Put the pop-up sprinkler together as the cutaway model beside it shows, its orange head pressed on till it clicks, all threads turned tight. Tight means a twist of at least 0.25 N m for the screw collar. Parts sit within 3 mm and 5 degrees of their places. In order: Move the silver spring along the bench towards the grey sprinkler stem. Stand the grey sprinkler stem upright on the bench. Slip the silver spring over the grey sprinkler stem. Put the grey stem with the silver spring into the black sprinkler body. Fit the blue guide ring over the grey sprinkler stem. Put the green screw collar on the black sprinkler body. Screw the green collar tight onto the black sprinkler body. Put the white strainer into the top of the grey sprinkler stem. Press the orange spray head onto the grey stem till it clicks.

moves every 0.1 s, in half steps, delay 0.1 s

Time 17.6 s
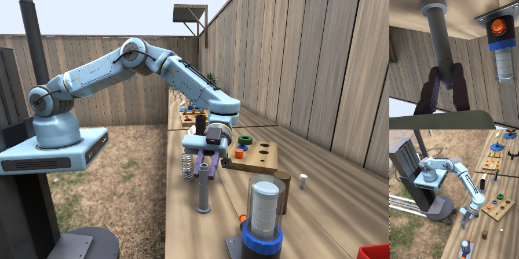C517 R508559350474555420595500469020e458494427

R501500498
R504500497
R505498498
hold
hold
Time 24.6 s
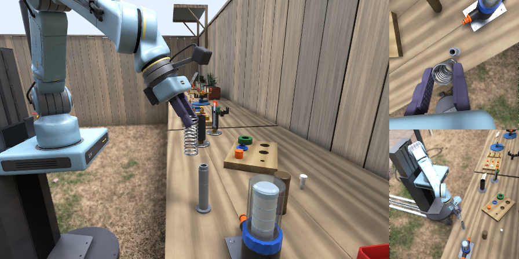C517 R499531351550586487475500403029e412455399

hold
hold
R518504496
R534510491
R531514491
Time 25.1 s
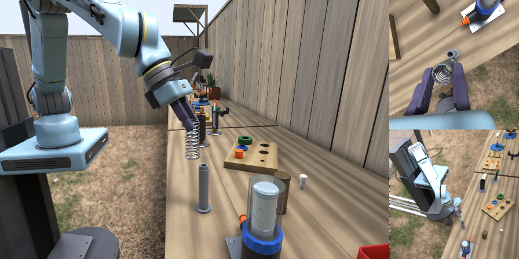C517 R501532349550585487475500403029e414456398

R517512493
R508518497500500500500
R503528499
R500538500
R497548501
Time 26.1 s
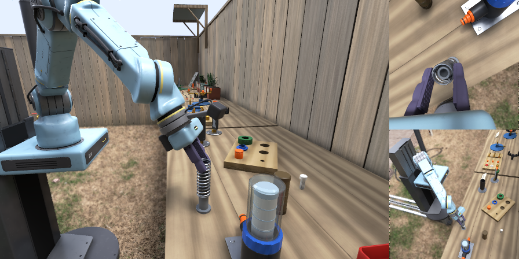C517 R506555348550586487474500403029e422468391

R500528500
R500512500
hold
hold
R500500500500500500512
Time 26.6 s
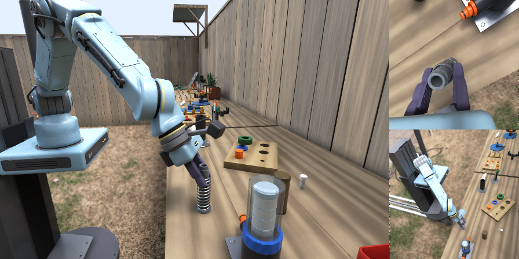C517 R506562348550586487474500403029e423471389

hold
hold
hold
R499500497
hold
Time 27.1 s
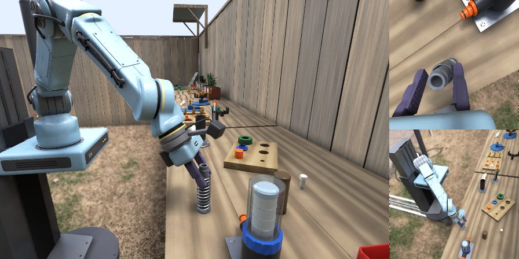C517 R506562348550586487474500403041e423471389

R499500497
hold
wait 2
R500480500
R502464501500500500491
R502464505
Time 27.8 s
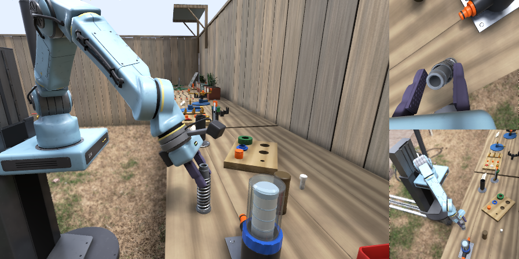C517 R506561347550586487474500403041e423471389

R503478511
hold
hold
R500500500
R500498500500500500481
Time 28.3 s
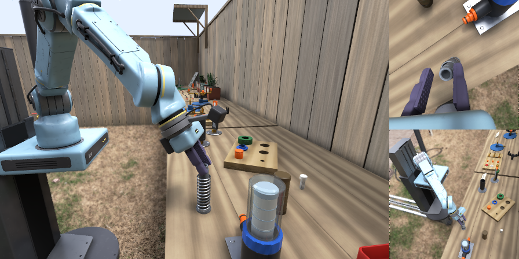C517 R506555349550586487474500403032e422468391

hold
hold
hold
hold
hold
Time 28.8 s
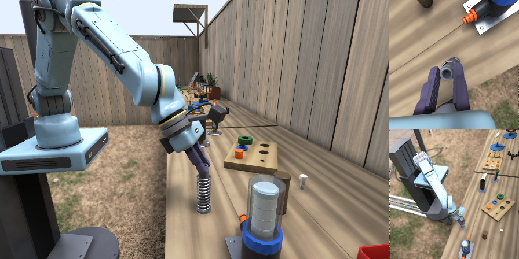C517 R506555349550586487474500403020e422468391

hold
R500500500500500500490
hold
hold
hold
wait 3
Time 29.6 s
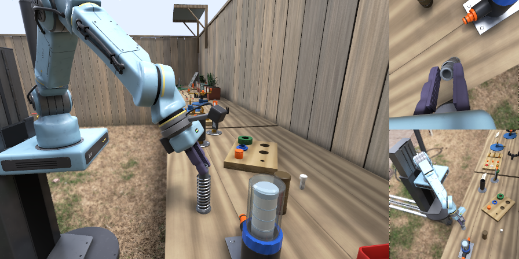C517 R506555349550586487474500403020e422468391

R501480503
R501458512500498500500
R499446540500492500500
R496450568500488500500
R498454591500484500500e476454537
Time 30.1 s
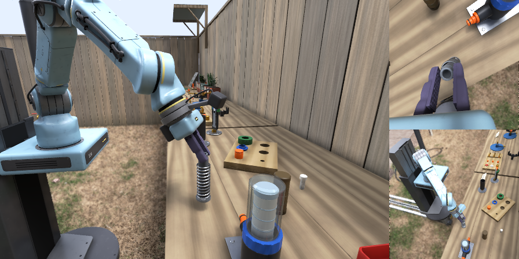C517 R506548353550586488477500403020e420463395

R499464603500480500500
R498470605500480500500
R498470609502480501500
R498468609502480501500
R498468609500480500500
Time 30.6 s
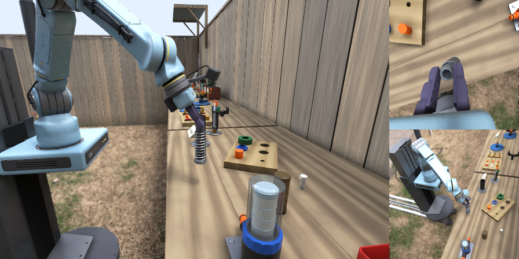C517 R506538380552586497494500400020e415451407

R496470608500480500500e482472540
R497470611502480501500e483474538
R497470606502480501500e486478540
R499468607500480500500e485478542
R497468606500480500500e488480541
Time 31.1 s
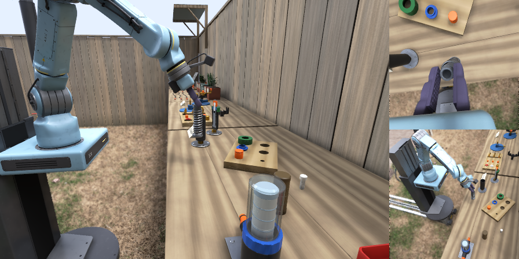C517 R505529410551586507513500401020e410444419

R496468608500480500500e488482541
R496470608500480500500e489486539
R497468606500480500500e491488538
R498470605500482500500e493490535
R497478593500484500500
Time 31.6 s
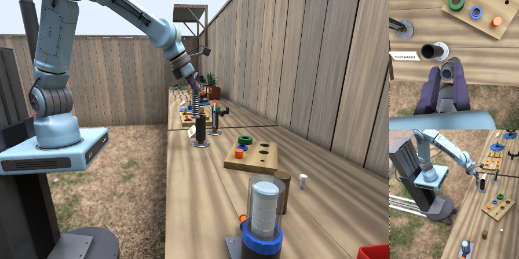C517 R504521439549586516532500405020e407439430

R498498560500488500500
R499514529
R500516509502498501500
hold
hold
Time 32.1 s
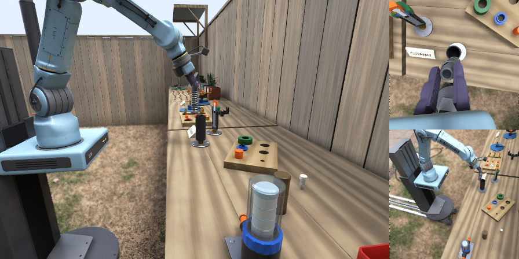C517 R503521454547586520540500408020e408439434

hold
R517504506
R531508514
R531512514
R519510507
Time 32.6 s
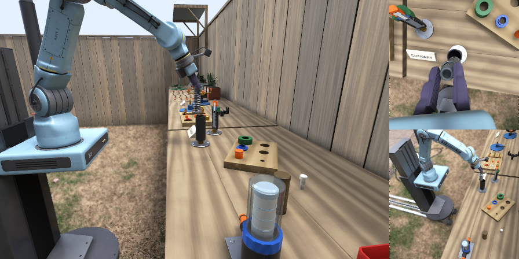C517 R507522455547586521540500408020e411440434

R507510504
R502512501
R500512500
R498512499
R500508500
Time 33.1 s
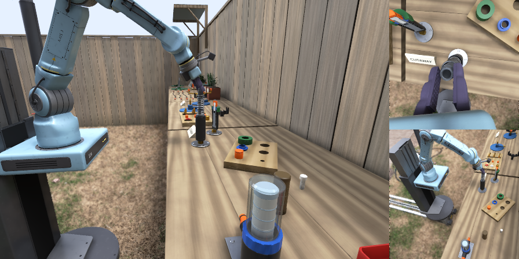C517 R509525456547586521540500408020e415442435

R500502500
hold
hold
R500518500
R500540500
